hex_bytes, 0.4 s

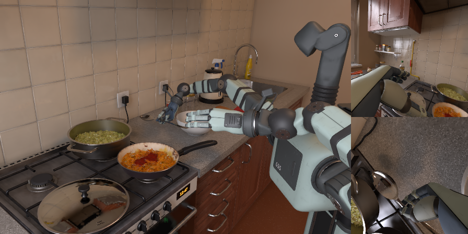R -65 520 1296, -64 19 -74, 3 98 22, 0, tips 13 33 104, 20 45 106, 5 44 105, -9 36 47. L 89 278 698, -42 46 78, 90 30 32, 81, tips 13 10 103, 18 -89 104, 3 -89 105, -11 -90 102. Camera 629, 1 36 93, 100 -3 0

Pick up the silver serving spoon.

80E7C585381583D847FF9800800800800800800800800800800800800800800800800800800000800800800800800800800800800800800800
